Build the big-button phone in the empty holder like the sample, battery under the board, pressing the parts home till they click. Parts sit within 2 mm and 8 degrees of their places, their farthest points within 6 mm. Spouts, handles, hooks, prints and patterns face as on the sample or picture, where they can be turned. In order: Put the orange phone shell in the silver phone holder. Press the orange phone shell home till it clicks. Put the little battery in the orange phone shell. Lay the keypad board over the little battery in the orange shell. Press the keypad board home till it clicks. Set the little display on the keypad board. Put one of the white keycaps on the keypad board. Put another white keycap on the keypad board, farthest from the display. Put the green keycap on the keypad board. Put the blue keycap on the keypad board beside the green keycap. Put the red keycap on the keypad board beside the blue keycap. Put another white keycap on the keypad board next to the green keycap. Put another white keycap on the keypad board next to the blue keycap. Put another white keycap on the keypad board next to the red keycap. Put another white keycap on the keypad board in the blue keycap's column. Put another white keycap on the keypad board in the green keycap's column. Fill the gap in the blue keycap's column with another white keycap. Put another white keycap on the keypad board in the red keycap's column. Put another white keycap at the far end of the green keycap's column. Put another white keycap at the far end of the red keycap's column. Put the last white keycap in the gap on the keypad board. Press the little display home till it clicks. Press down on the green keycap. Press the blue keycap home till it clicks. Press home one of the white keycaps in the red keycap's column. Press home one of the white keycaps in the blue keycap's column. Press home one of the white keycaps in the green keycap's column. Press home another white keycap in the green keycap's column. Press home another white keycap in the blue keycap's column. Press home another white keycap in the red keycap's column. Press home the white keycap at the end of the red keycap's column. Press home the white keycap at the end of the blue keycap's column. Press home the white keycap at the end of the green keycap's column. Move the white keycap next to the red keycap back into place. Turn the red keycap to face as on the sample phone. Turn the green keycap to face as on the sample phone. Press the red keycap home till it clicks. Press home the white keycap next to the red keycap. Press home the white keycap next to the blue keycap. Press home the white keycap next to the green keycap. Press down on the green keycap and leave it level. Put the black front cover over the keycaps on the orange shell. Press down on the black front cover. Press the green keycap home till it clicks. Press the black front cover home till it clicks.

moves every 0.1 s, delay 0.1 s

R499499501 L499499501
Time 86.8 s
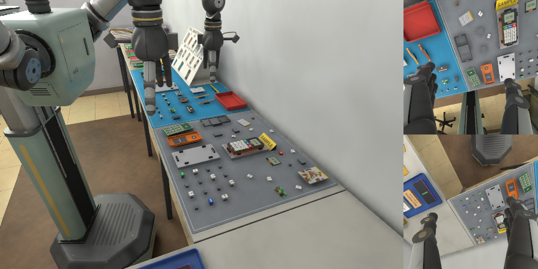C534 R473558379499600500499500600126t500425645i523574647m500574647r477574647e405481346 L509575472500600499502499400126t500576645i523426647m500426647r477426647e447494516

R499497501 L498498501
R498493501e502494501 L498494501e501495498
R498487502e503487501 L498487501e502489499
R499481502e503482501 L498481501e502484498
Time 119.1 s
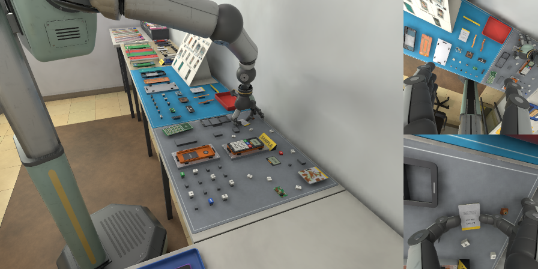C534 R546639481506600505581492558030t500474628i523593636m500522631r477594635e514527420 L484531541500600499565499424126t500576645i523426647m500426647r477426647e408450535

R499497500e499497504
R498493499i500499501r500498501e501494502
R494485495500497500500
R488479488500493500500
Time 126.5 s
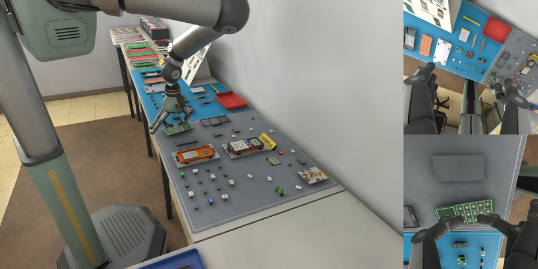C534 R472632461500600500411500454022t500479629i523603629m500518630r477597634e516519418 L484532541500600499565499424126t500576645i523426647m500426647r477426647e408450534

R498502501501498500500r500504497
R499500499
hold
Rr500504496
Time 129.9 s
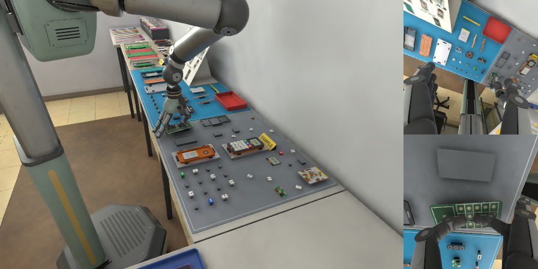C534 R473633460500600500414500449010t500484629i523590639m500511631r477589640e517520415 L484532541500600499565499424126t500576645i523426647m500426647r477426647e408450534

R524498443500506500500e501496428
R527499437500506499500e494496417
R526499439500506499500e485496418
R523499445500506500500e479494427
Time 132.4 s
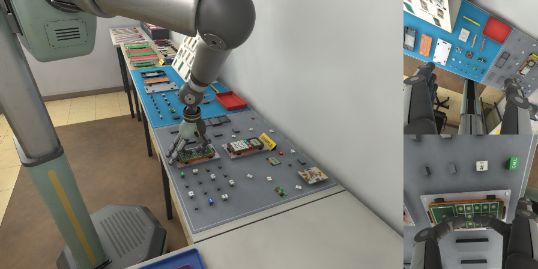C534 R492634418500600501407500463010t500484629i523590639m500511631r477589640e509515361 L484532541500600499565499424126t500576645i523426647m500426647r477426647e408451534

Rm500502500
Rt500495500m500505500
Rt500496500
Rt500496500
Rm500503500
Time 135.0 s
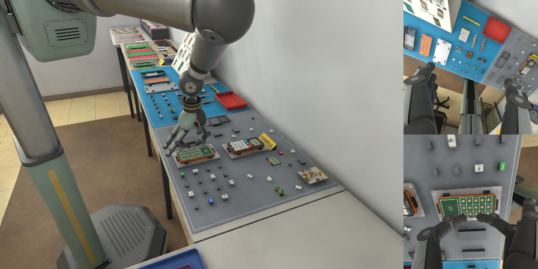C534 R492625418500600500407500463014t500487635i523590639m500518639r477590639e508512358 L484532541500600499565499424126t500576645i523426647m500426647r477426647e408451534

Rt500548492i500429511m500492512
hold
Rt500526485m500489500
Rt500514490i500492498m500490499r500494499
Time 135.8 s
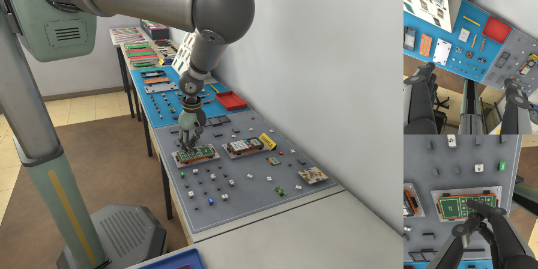C534 R492625418500600500407500463000t500519641i523500639m500527649r477502640e508512358 L484532541500600499565499424126t500576645i523426647m500426647r477426647e408451534

Rt500482504i500511478m500486466r500508480
Rt500493499
Rt500493501i500504497m500500494r500504497
Ri500502499m500499498
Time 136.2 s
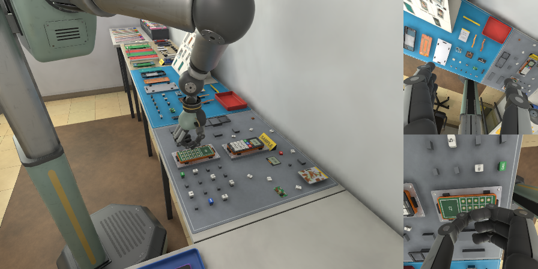C534 R492625418500600500407500463000t500503642i523510609m500514611r477509611e508512358 L484532541500600499565499424126t500576645i523426647m500426647r477426647e408451534

R498501501501512496500t500496502
R497503501502533489500t500499501m500499499
R497504500501542486500t500500501m500499499
R497504501500538487500
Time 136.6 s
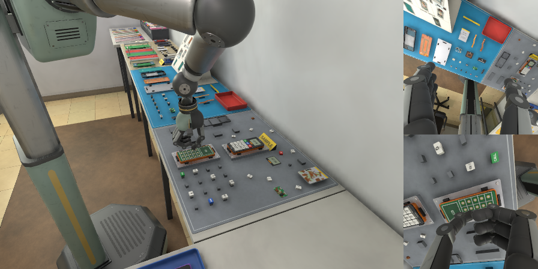C534 R492626418511599500401511494000t500499644i523511608m500513609r477511608e508513359 L484531540500600499565499424126t500576645i523426647m500426647r477426647e408451534

R497504502498535488500
R497504502497532490500t500501501m500499499
R498503502496531490500
R498503502495529491500e510511560
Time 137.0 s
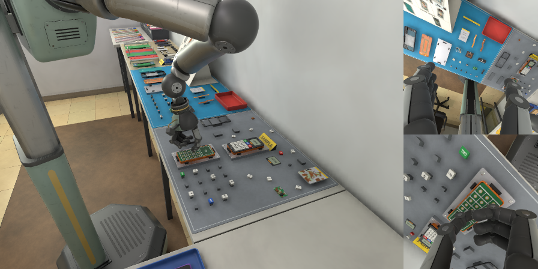C534 R492628419525596488413528542000t500499645i523511608m500512608r477511608e514521376 L484532541500600499565499424126t500576645i523426647m500426647r477426647e408451534

R498506501497518494500e506503544
R498509500498506498500e503500521
R498512499e501501511
R498516499e500504506
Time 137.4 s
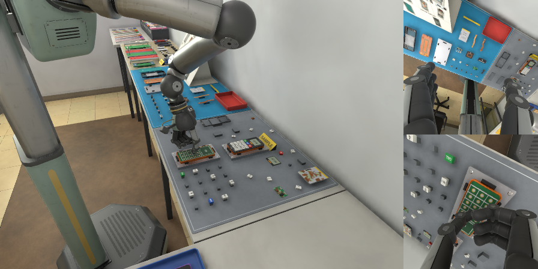C534 R492630419528593478426536557000t500499645i523511608m500512608r477511608e517523394 L484531541500600499565499424126t500576645i523426647m500426647r477426647e408450534

R499516499t500502500e499506501
Rt500502501e499507498
hold
Rt500502502
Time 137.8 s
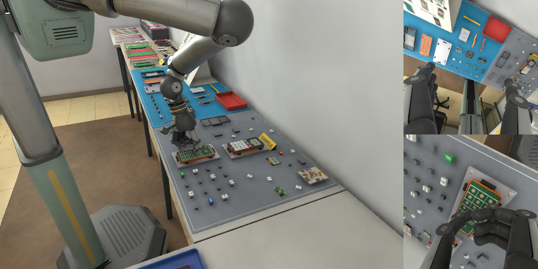C534 R492631419529593477427537557000t500498643i523511608m500512608r477511608e517523397 L483532541500600499565499424126t500576645i523426647m500426647r477426647e409451534

R498513499
R498506499
R499498498502501502500t500502503
R506492497505501506500t500503502
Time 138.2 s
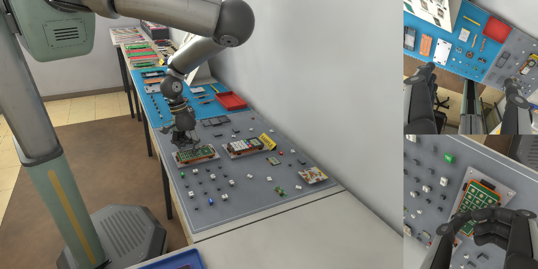C534 R491630419528593478426536557000t500498645i523511608m500512608r477511608e517523397 L484532541500600499565499424126t500576645i523426647m500426647r477426647e409451534

R513487497508500510500t500503502
R518486497511500512500
R519490496512500513500t500500499
R519493498511500513500
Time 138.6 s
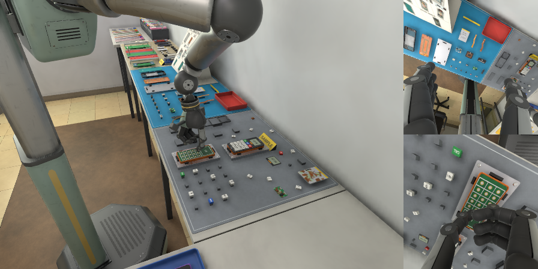C534 R497626418513598489423517561000t500501647i523511608m500512608r477511608e515515374 L484531541500600499565499424126t500576645i523426647m500426647r477426647e408451534

R516495499509500511500
R509497501506499506500
R502499501t500499500
hold
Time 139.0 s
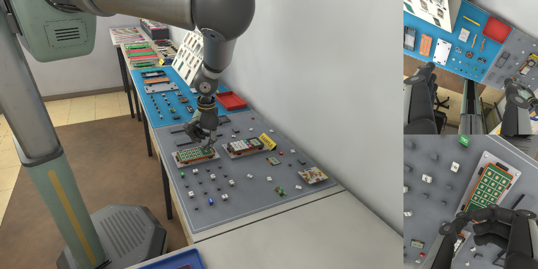C534 R503625418500600500421500562000t500501645i523511608m500512608r477511608e508511357 L484531541500600499565499424126t500576645i523426647m500426647r477426647e408451534

hold
hold
hold
hold
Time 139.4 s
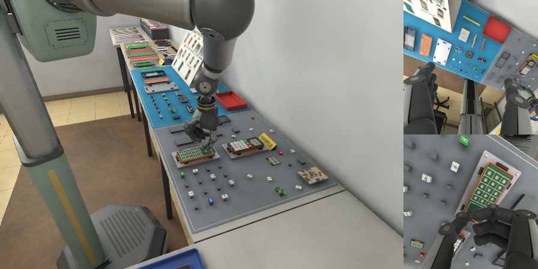C534 R503625418500600500421500562000t500500645i523511608m500512608r477511608e507511357 L484531541500600499565499424126t500576645i523426647m500426647r477426647e408451535

R499500500
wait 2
R498499500
hold
Rt500496501i500502505m500500504r500501505
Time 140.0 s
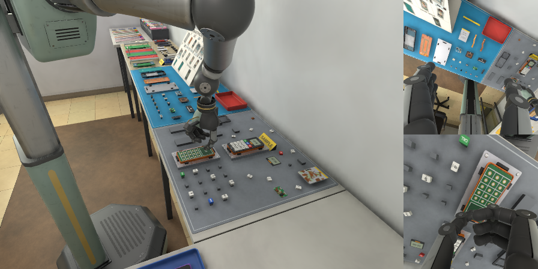C534 R503625418500600500421500562000t500500645i523511608m500512608r477511608e507511357 L484532541500600499565499424126t500576645i523426647m500426647r477426647e408451534

Rt500478506i500516524m500509521r500516524
Rt500451507i500552535m500533537r500552535
Rt500436500i500576520m500549532r500575521
Rt500443494i500571496m500551515r500569498
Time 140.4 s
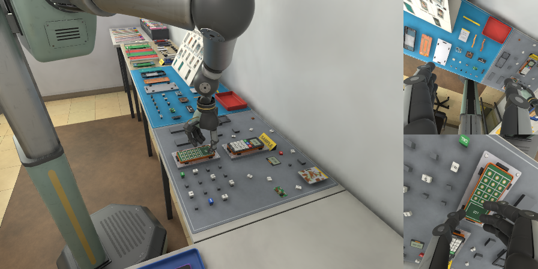C534 R503625418500600500421500562042t500471653i523543642m500531640r477543642e507511357 L484531541500600499565499424126t500576645i523426647m500426647r477426647e408451534

Ri500542485m500533502
Rr500516490
Ri500507495r500509493
hold
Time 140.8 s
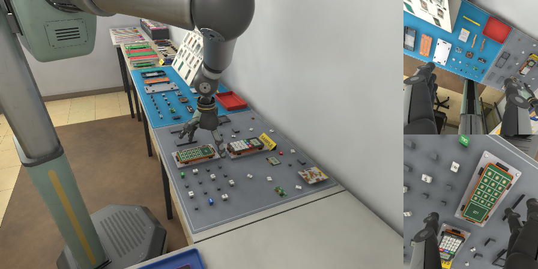C534 R503625418500600500421500562126t500426646i523601630m500574647r477599632e507511357 L484532541500600499565499424126t500576645i523426647m500426647r477426647e408451534

R499499500t500502499m500496500
R500499500t500506499m500493500
R502499500500499500500t500509500m500490500
R506499499500496500500t500510500m500490500
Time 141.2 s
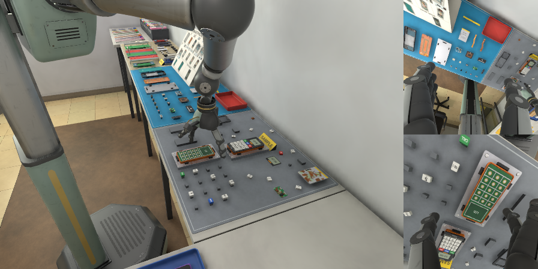C534 R503625418500600500421500562121t500430645i523603629m500568647r477603629e507511357 L484532541500600499565499424126t500576645i523426647m500426647r477426647e408451534

R511499499500494500500t500509500m500490500
R516499499500492500500t500508499m500490499
R520499499500489500500t500506499m500489499
R523499498500488499500t500506500m500489500
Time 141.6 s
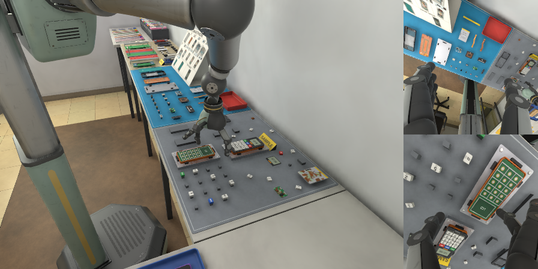C534 R509625417500600500415500553097t500440645i523603629m500555647r477603629e507510356 L484531541500600499565499424126t500576645i523426647m500426647r477426647e408451534

R524499498500488499500t500507500m500489498
R525499498500487500500t500508500m500489494e504496506
R525498498500487500500t500509499m500489489e505494508
R525498498500487499500t500509499m500490487e504497507
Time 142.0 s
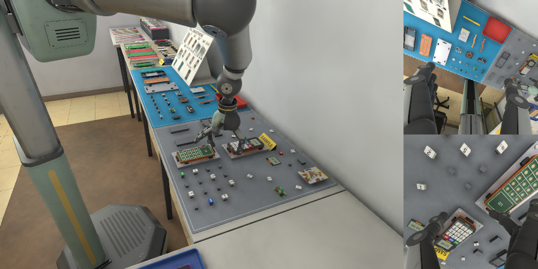C534 R521625417500600500406500535075t500448645i523603629m500540642r477603629e508509357 L484532541500600499565499424126t500576645i523426647m500426647r477426647e408451535

R524499498500487499500t500509495m500496493
R524499498500487500500t500509492m500496495
R525498499500487500500t500509490m500497498
R525499498500487499500t500509488m500497498
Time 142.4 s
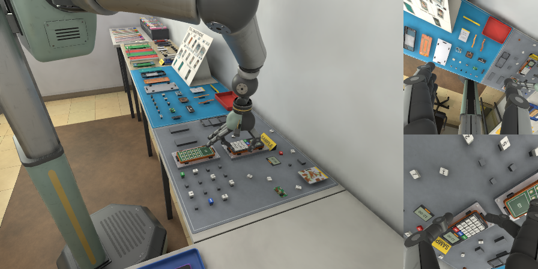C534 R532625416499600500401499516055t500459640i523603629m500532632r477603629e509508360 L484532541500600499565499424126t500576645i523426647m500426647r477426647e408451535

R524499498500488499500t500510493m500497499
R524499498500488499500t500512498i500496503m500482492r500497502
R524498498499487499500t500497501i500501500m500500499r500499500
R524498498499487500500t500497498i500501499m500505501r500501499
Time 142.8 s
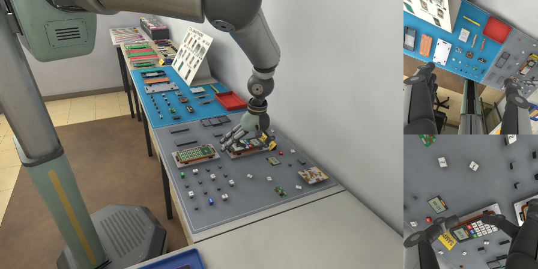C534 R544625415500600500400500497033t500471631i523600631m500521627r477601631e511508363 L484532541500600499565499424126t500576645i523426647m500426647r477426647e408450535

R525499499500487500500t500497498
R525500498500487499500t500500498
R523504498500488499500m500501501
R520511498500489500500
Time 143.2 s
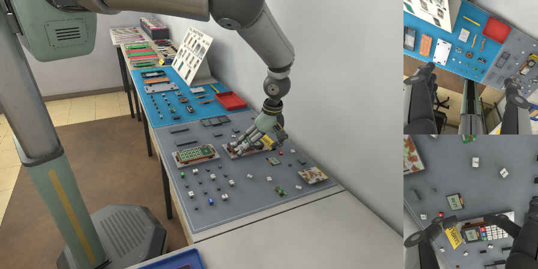C534 R556626414500600500403500477044t500468629i523602629m500530630r477603629e514508369 L484532541500600499565499424126t500576645i523426647m500426647r477426647e408450535

R516517498500491500500
R513520499500494499500
R508518499500496499500
R503511499500498499500
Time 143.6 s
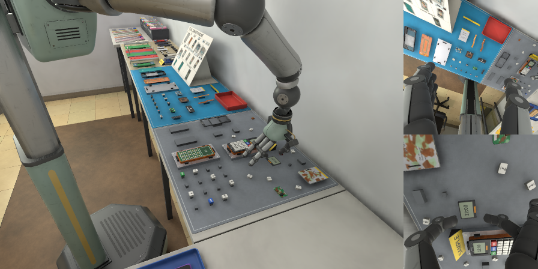C534 R563634414499600500406499465044t500468629i523602629m500530631r477603629e516512378 L484532541500600499565499424126t500576645i523426647m500426647r477426647e408450535

R500504500500499499500
hold
hold
hold
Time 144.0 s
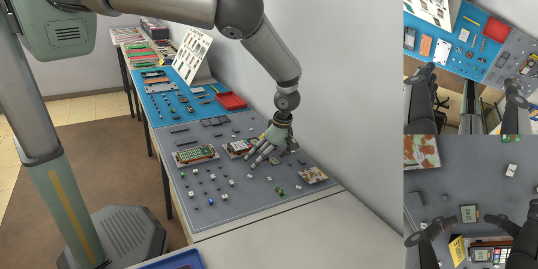C534 R564636414500600500407500464044t500468629i523602629m500530631r477603629e516514380 L484531541500600499565499424126t500576645i523426647m500426647r477426647e408450535

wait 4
R499498501
hold
R498498500
hold
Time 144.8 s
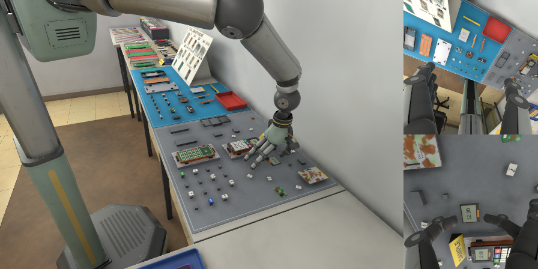C534 R564636414500600500407500464044t500468629i523602629m500530631r477603629e516514380 L484532541500600499565499424126t500576645i523426647m500426647r477426647e408450535

R498499500
R499503501
R498507501500499500500
R498508501
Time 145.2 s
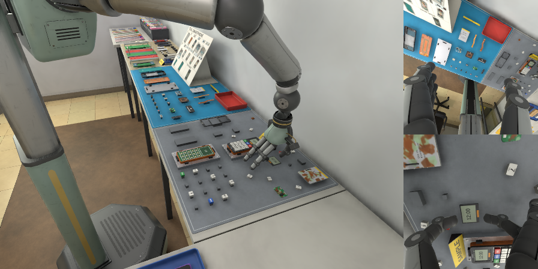C534 R564637414500600500407500464044t500468629i523602629m500530631r477603629e516515381 L484531541500600499565499424126t500576645i523426647m500426647r477426647e408450535

R498506501
R499502500
hold
hold
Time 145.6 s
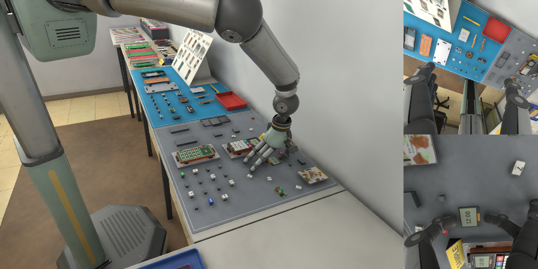C534 R564640414500600500407500463044t500468629i523602629m500530630r477603629e516517382 L484532541500600499565499424126t500576645i523426647m500426647r477426647e408450535

hold
Rt500505500m500497500
Rt500507500m500495500
hold
Rm500495500
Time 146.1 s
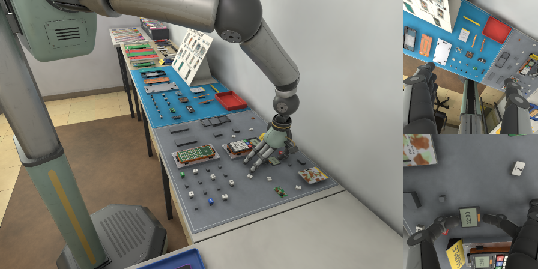C534 R564640414500600500407500463037t500472629i523602629m500527630r477603629e516517382 L484532541500600499565499424126t500576645i523426647m500426647r477426647e408450535

Rm500495500
Rt500502500m500495500
Rt500497500m500498500
Rt500500499i500498501m500498499r500498502
Ri500495504m500498499r500495505
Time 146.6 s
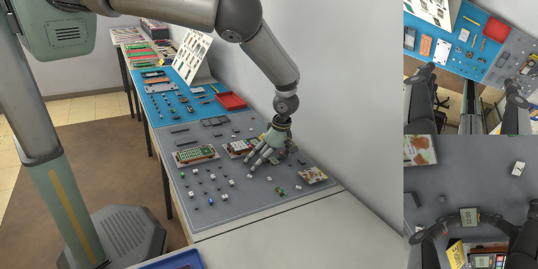C534 R564640414500600500407500463031t500474629i523602629m500522631r477603629e516517382 L484532541500600499565499424126t500576645i523426647m500426647r477426647e408450535

Rt500502499m500497499r500494505
Rm500497499
Rt500502500i500496503r500496503
Ri500496504r500495504
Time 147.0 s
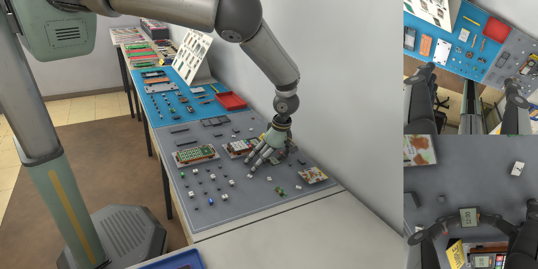C534 R563640414500600500407500463030t500474629i523599632m500521630r477599632e516517382 L484531541500600499565499424126t500576645i523426647m500426647r477426647e408450535

R499498500r500494504
R499495500i500494505m500497499r500494504
R494488501t500503499i500498502r500495504
R486480502500500500500r500496503
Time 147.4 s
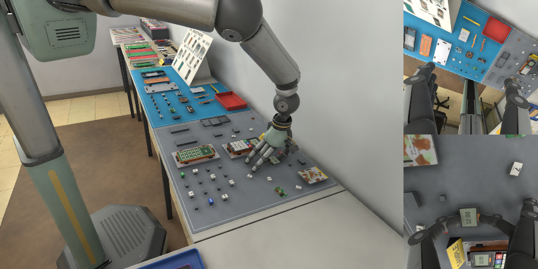C534 R563638414499600500407499463030t500474629i523595636m500521630r477594636e517516382 L484532541500600499565499424126t500576645i523426647m500426647r477426647e408450535

R471478504500500501500
R454481507499501502500
R440487509499501503500
R434495509499500503500
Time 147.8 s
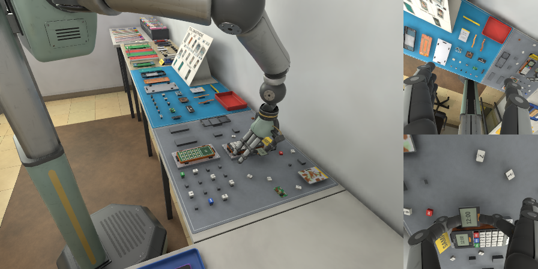C534 R548630417498600499407497464030t500474629i523596635m500521630r477591638e515511372 L484531540500600499565499424126t500576645i523426647m500426647r477426647e408450535

R432499510499500503500
R432500511499501504500
R435500509499501504500
R441501508499500503500
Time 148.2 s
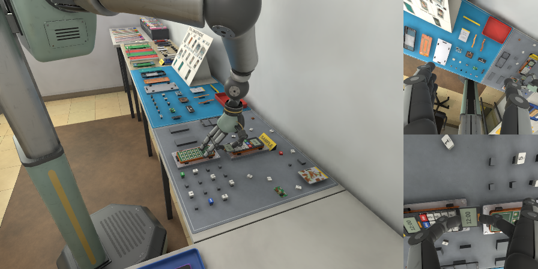C534 R519630420493600497407493464030t500474629i523596635m500521630r477591638e512511365 L484532541500600499565499424126t500576645i523426647m500426647r477426647e408450535

R456502506499500503500
R475503503
R488502502
R495501501
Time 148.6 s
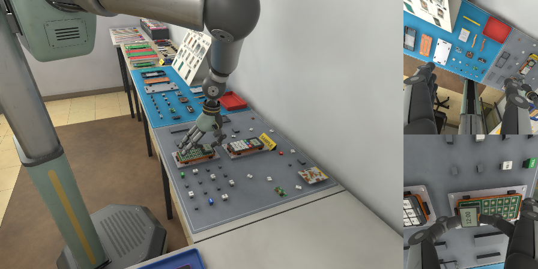C534 R503631422490599496407490465030t500474629i523596635m500521630r477591638e512513366 L484531541500600499565499424126t500576645i523426647m500426647r477426647e408450535

hold
hold
hold
R499501500
R500504499
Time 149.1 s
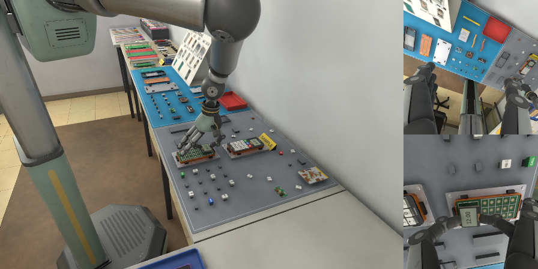C534 R503631422490599496407489465030t500474629i523596635m500521630r477591638e512513367 L484532541500600499565499424126t500576645i523426647m500426647r477426647e408450535

R499504499
R499503500
hold
hold
